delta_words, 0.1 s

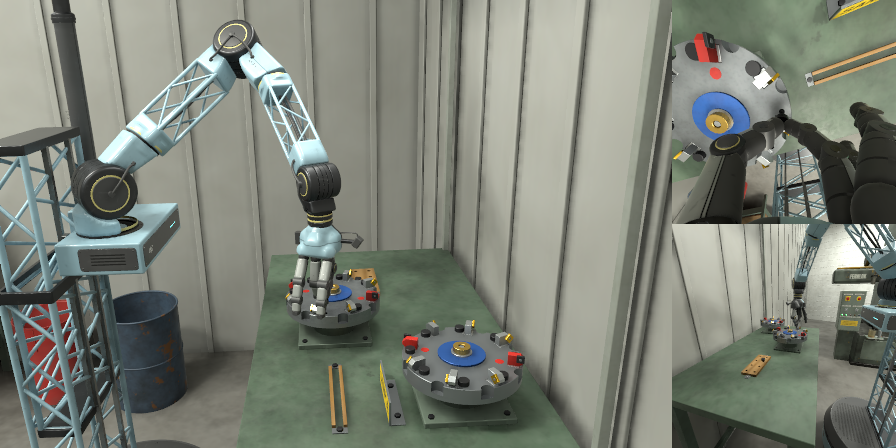R -47 579 1256, 1 100 1, -34 1 -94, 0, tips 0 -12 176, 30 95 176, 0 10 179, -30 95 176. Base. Camera 1595, -1 31 95, 100 3 0

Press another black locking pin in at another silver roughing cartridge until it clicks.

R right 2 down 2t500518491i500500500m500472485r500500500
